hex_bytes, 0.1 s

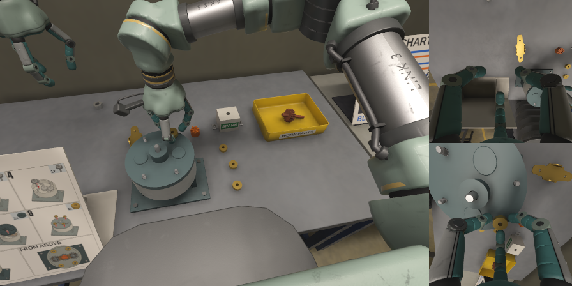R -105 398 347, 0 100 0, -3 0 100, 33, tips 0 -25 146, 21 12 146, -21 12 147. L -371 280 428, 0 100 0, 76 0 65, 59, tips 0 37 147, 33 -19 147, -32 -19 147. Camera 570, 0 79 61, 100 0 0

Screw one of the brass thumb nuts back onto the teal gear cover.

803806808800800800C3280080080080080080080080080080080080080080080096B800800800800800800800800800
